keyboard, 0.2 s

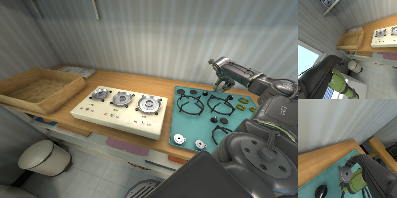R 497 428 556, 0 100 0, 99 0 14, 51, tips 15 13 124, 24 78 125, 6 79 125, -9 41 57, -21 40 52. L -479 72 -45, 0 100 0, 52 0 -85, 96, tips 15 12 123, 21 -106 124, 4 -106 125, -13 -107 122, -28 -104 102. Base. Head -32 43. Camera 1361, 0 68 73, 100 0 0

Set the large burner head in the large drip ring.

R> a30 r29 s9 q12 x15 little 0 1 -1 L> s1
